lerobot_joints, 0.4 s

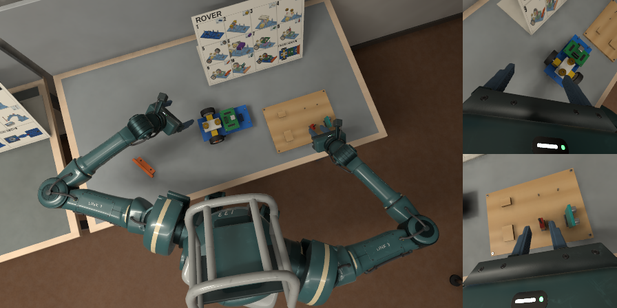R joints 86 57 -105 110 -119 37 32, 524 -175 873, 52 38 -77, 58 -82 -1, 36. L joints 101 98 -100 133 -99 54 14, 402 330 973, 56 -25 -79, -41 -91 0, 97. Torso joints 363. Base. Camera 143 56 2008, 16 5 -99, 30 -95 0
{"right_j1.pos": 85.9, "right_j2.pos": 56.6, "right_j3.pos": -104.8, "right_j4.pos": 110.1, "right_j5.pos": -119.0, "right_j6.pos": 37.3, "right_j7.pos": 32.4, "right_grip.pos": 33, "left_j1.pos": 100.8, "left_j2.pos": 97.9, "left_j3.pos": -100.4, "left_j4.pos": 132.8, "left_j5.pos": -99.2, "left_j6.pos": 53.8, "left_j7.pos": 13.6, "left_grip.pos": 88, "t1.pos": 363.3, "forward.pos": 0.0, "left.pos": 0.0, "turn_left.pos": 0.0}

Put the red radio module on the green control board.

{"right_j1.pos": 83.7, "right_j2.pos": 53.6, "right_j3.pos": -104.8, "right_j4.pos": 106.3, "right_j5.pos": -121.2, "right_j6.pos": 35.8, "right_j7.pos": 32.5, "right_grip.pos": 33, "left_j1.pos": 100.8, "left_j2.pos": 97.8, "left_j3.pos": -100.4, "left_j4.pos": 132.9, "left_j5.pos": -99.3, "left_j6.pos": 53.9, "left_j7.pos": 13.6, "left_grip.pos": 88, "t1.pos": 363.4, "forward.pos": 0.2, "left.pos": 0.1, "turn_left.pos": 0.0}
